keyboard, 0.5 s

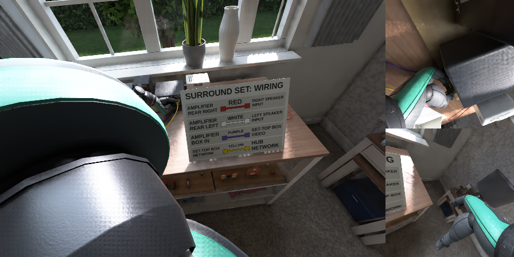R 411 259 212, 0 100 0, 77 0 64, 96, tips 15 -12 123, 21 106 124, 4 106 125, -13 107 122, -28 104 102. L -123 533 674, 90 11 43, 9 -99 5, 7, tips 12 -38 122, 23 -60 125, 7 -61 125, -10 -43 56, -22 -42 51. Base. Head 50 46. Camera 589, -4 75 66, 100 6 0

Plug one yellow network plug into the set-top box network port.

L> a1 r2 w2 x7
